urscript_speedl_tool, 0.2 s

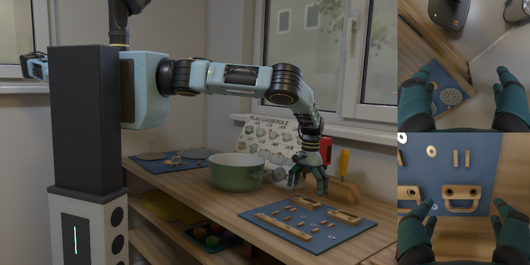R 390 372 1105, -1 100 0, -60 -1 80, 105, tips 19 -61 131, 19 61 131, -19 61 131, -19 -61 131. L -387 157 1448, 0 100 -1, -99 0 13, 112, tips 19 66 131, 19 -66 131, -19 -66 131, -19 66 131. Base. Camera 446, 0 16 99, 100 -1 0

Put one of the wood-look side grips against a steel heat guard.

speedl(in_tool([0.000, 0.000, 0.000, 0.00, 0.00, 0.00]), a=5) # right
rq_move(15) # right
set_thumb([0.000, 0.000, 0.000]) # right
set_index([0.000, 0.000, 0.000]) # right
set_middle([0.000, 0.000, 0.000]) # right
set_ring([0.000, 0.000, 0.000]) # right
speedl(in_tool([0.000, 0.000, 0.000, 0.00, 0.00, 0.00]), a=5) # left
rq_move(0) # left
set_thumb([0.000, 0.000, 0.000]) # left
set_index([0.000, 0.000, 0.000]) # left
set_middle([0.000, 0.000, 0.000]) # left
set_ring([0.000, 0.000, 0.000]) # left
set_base([0.000, 0.000, 0.00])
